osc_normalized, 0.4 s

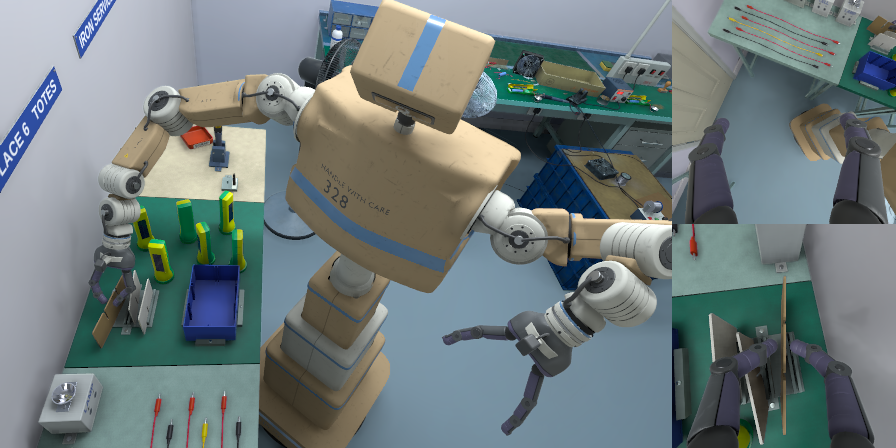R 455 -434 88, 49 23 -84, 48 -88 4, 14, tips 0 -16 146, 0 15 147. L 279 338 474, 42 -27 -87, -44 -90 7, 126, tips 0 75 146, 0 -74 147. Base. Camera 669 205 1076, -61 -27 -74, -56 81 17

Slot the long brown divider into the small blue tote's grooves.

[0.004, 0.001, -0.029, 0.000, 0.000, 0.000, 1.00, 0.000, 0.034, 0.000, 0.000, -0.042, 0.000, 0.000, 0.000, 0.000, 0.000, 0.000, 0.000, -1.00, 0.000, 0.000, 0.000, 0.000, 0.000, 0.000, 0.000, 0.000, 0.000]
